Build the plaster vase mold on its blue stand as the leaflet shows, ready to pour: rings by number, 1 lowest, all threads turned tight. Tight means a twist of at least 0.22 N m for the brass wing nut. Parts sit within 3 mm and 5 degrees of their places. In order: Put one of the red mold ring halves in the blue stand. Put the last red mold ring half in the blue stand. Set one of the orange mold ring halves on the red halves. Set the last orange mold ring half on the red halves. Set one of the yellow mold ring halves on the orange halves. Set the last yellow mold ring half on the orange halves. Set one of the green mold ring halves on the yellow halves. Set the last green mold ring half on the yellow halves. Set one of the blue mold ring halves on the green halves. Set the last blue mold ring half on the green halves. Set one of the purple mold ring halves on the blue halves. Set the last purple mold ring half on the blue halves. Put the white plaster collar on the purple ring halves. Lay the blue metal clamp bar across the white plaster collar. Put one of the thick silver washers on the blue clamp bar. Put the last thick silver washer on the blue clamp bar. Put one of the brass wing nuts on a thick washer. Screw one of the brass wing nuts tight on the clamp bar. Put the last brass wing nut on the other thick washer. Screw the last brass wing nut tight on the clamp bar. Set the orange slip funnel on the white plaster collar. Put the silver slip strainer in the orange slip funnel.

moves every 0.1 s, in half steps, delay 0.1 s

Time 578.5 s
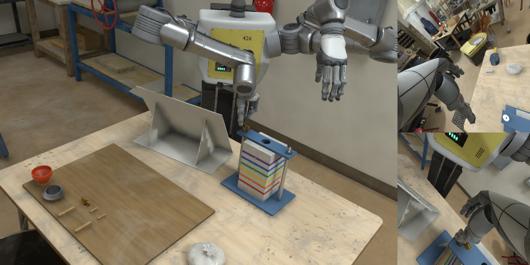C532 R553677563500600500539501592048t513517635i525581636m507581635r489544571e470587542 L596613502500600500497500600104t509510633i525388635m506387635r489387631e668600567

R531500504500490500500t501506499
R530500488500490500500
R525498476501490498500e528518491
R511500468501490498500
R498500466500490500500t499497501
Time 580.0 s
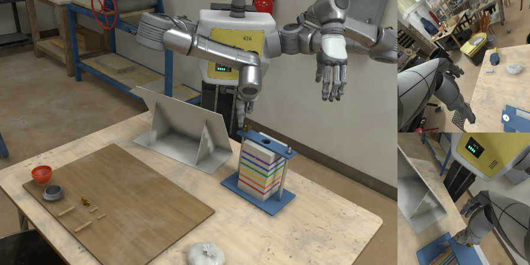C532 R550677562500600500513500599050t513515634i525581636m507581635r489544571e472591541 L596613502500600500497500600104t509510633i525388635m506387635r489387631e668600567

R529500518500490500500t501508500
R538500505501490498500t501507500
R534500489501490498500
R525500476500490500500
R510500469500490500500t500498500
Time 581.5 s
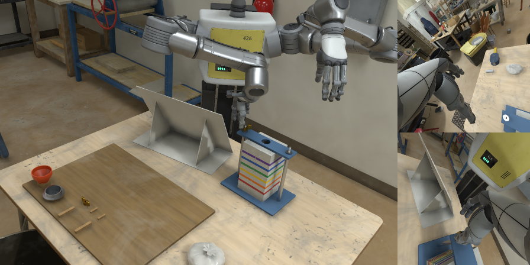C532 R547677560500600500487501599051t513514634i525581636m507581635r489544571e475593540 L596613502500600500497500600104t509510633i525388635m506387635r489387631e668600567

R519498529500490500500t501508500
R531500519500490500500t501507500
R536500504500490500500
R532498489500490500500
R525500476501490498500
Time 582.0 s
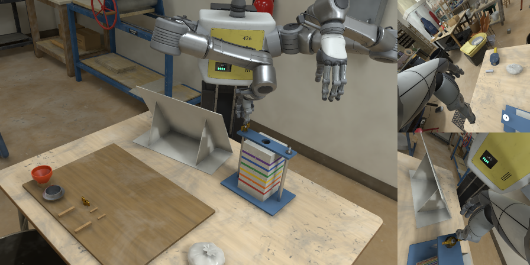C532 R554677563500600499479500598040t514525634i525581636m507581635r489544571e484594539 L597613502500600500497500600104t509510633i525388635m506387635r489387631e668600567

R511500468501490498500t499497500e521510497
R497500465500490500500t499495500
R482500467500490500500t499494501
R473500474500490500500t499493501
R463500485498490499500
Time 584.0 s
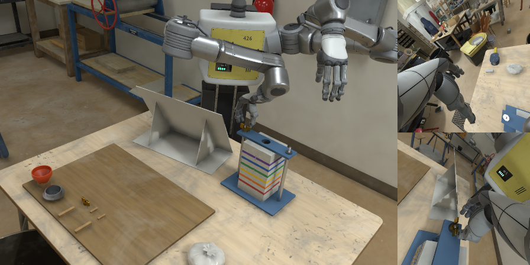C532 R553678555500600500445500584042t514522634i525581636m507581635r489544571e490596538 L597613502500600500497500600104t509510633i525388635m506387635r489387631e667600567

R463500485500492500500t499495500
R462498495500488500500
R481498498498480499500
R504498495500472500500t501503500e529500500
R516498499499468502500t501505500
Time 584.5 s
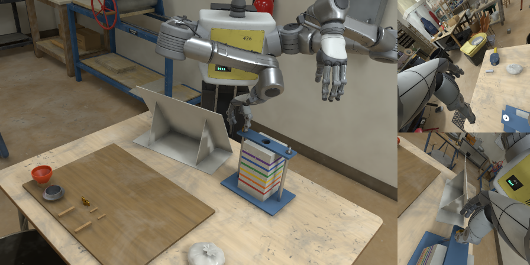C532 R548678552501600500433500574048t513517634i525581636m507581635r489544571e488597538 L596613502500600500497500600104t509510633i525388635m506387635r489387631e668600567

R519500502499468502500t500503500i500497500m500498500
R516502503498470499500t501505500m500497500
R513502502498472499500t500505499
R513502502500474500500t501516497i500492498m500493498r500500498
R512502503500476500500t500502500i500496500m500498500r499500500
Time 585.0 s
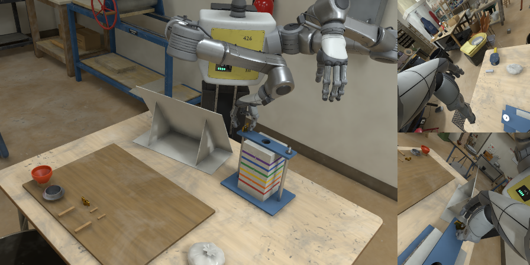C532 R552678552500600500416500554034t515526633i525576635m507577635r489544571e496598538 L596613502500600500497500600104t509510633i525388635m506387635r489387631e667600566

R507502503500484500500t500501501m500497501r500500501
Rt500504500i500497500m500497500r500500501
Rt502520495i499490498m499490497r500500497
Rt500500501i500499500m500498500r500500499
Ri501499501m500498502r500500501
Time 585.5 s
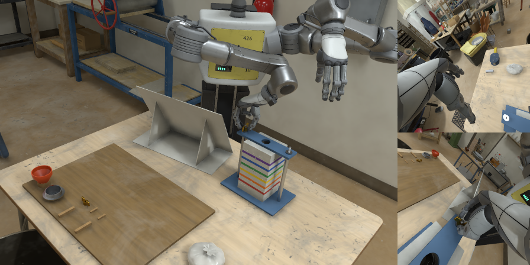C532 R553679552500600500412500548017t516535633i525568634m506568633r489544569e498599538 L597613502500600500497500600104t509510633i525388635m506387635r489387631e667600566

Rt499494501i501499501m500499502
Ri500496500m500496500
R499498502i500494500m500494500
Ri500495500m500495500
Ri500495500m500495500
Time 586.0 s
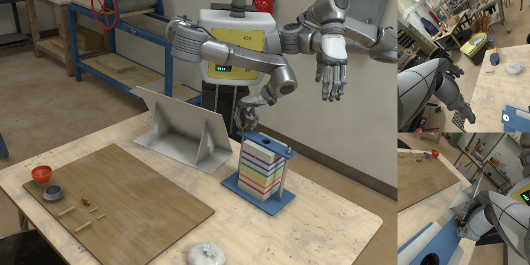C532 R553679552500600500412500548019t515529634i526564636m507564636r489544571e498599538 L596613502500600500497500600104t509510633i525388635m506387635r489387631e667600567

Ri500494500m500494500
Ri500499500m500495500
Rt500504500i499497499m500498499
Rt501515497i498492497m500494496r500500498
Rt503527491i497486494m499489493r500500497
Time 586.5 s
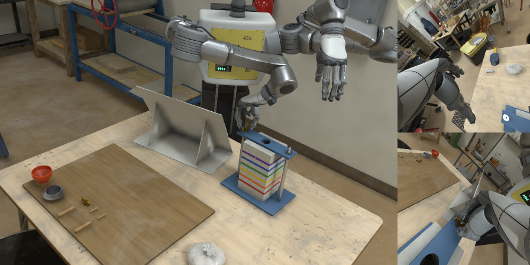C532 R553679552500600500412500548011t516533634i526561636m507560635r489544571e498599538 L596613502500600500497500600104t509510633i525388635m506387635r489387631e667600567

Rt503531487i497483492m499485491r500500497
Rt503529487i496483492r500500497
Rt503530488i496481492m499484492r500500497
Rt503529488r500500497
Rt503529488r500500497
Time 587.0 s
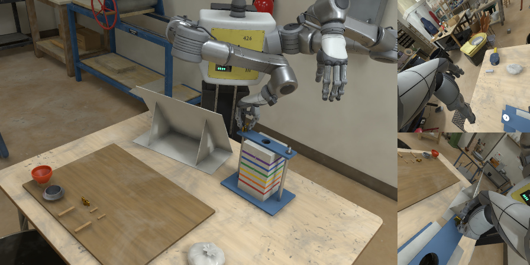C532 R553679552500600501412500548007t516536633i529559635m508559635r489544566e498599538 L597613502500600500497500600104t509510633i525388635m506387635r489387631e667600567

Rt503530487r500501497
R498498499498500499500t503530487i492484493r500501497
R498498499498504499500t503530487r500501497
R498498499498526499500t503530487m497483491r500501498e491494500
R498498499498552499500t503530487i496480491m497484491
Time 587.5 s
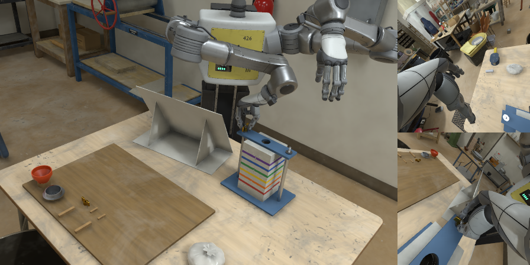C532 R553679552500600500416500554008t516536633i524561636m509559635r489545561e498598538 L596613502500600500497500600104t509510633i525388635m506387635r489387631e667600566

R497498496498564499500t503530487r500502499
R497500496500568500500t504530487e461500497
R496498498500568500500t503530487
R496498498498568499500t503531487i502479491
R496498498498568499500t503531487e445498500
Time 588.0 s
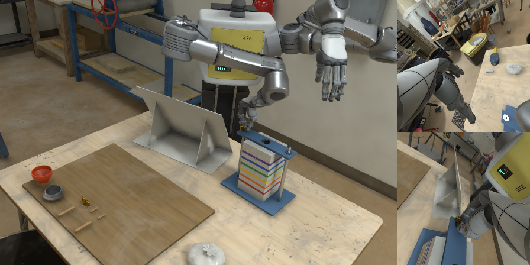C532 R553679552500600500460500592009t516535633i522561636m507559635r489547560e488598538 L597613502500600500497500600104t509510633i525388635m506387635r489387631e668600567

R494498499501568498500t503530487
R492498498501566498500t503530487i495482492m498486492e445490505
R491498500500568500500t503531486e446486507
R493498501500568500500t503531486e445486509
R495498502501568498500t503531487i498481492m503487493
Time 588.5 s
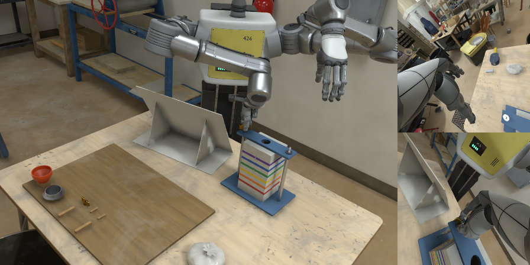C532 R553679552499600500519500598007t516536633i523559635m501558635r489547560e474594539 L596613502500600500497500600104t509510633i525388635m506387635r489387631e667600566

R497498501499568497500t502530487i499482492m504485492e448476515
R497498501500568500500t502530487i498484493m504483491
R497498501500568500500t501530487i497488494e461460521
R498498499499568497500t501530487i498491496m505481490
R498498499499560497500t501532486i498489495m502478489e484446524
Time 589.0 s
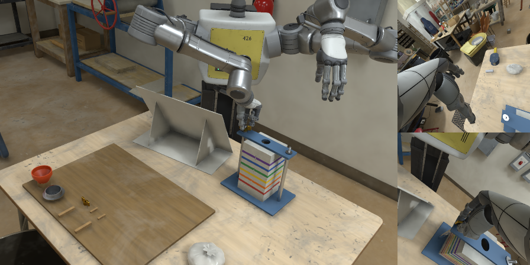C532 R553679553499600500570501571006t516536633i525553633m504562636r489547560e464585544 L596613502500600500497500600104t509510633i525388635m506387635r489387631e668600567

R498498499500552500500t501532486i497491496
R500500500500548500500t500531487i498493498m500475487
R499500502500548500500t500531487i498494498
R499500502500548500500t500531486
R498502504500548500500t500532486
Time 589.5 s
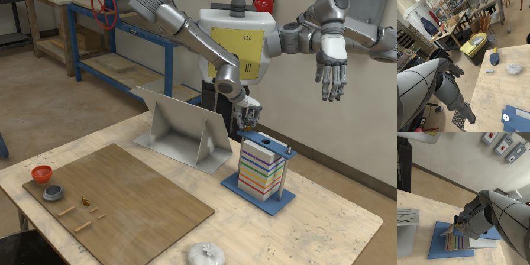C532 R553679553500600500593500536006t516536633i525552634m508563637r489547560e469567551 L596613502500600500497500600104t509510633i525388635m506387635r489387631e668600567

R498502504499548502500t500532486m497474486
R498500504499548502500t501533486e609426550
R498500504499548502500t500532486m497474485
R497502501499546502500t501533486i498494497
R497502501499538502500t501533485i498495497
